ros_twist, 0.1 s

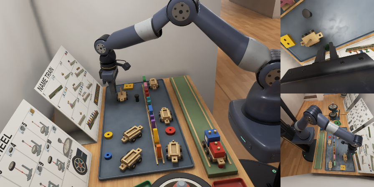R 630 -233 79, 1 -1 -100, 16 99 -1, 15. Base. Camera 518 661 601, -1 -85 -52, -99 7 -10

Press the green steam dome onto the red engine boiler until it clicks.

twist: {linear: {x: -0.137, y: 0.162, z: 0.082}, angular: {x: 0.02, y: 0.02, z: -0.62}}
gripper: {position: 0.000}
cmd_vel: {linear: {x: 0.000, y: 0.000}, angular: {z: 0.00}}
